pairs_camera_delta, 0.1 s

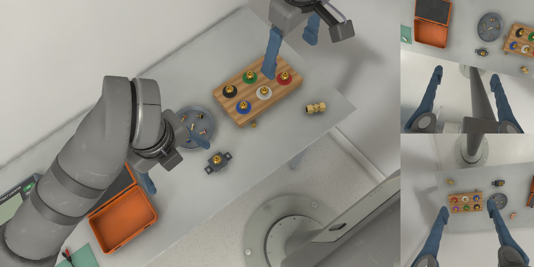R 181 -162 590, 15 35 92, -77 63 -11, 101. L -48 61 582, 16 35 92, 77 -63 11, 124. Camera 1665, -15 -35 -92

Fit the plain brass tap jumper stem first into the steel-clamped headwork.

R: position x=-3 y=+25 z=+50 rotation rx=+0.5 ry=+1.2 rz=+3.2 grip=-17 | L: position x=+0 y=+0 z=+0
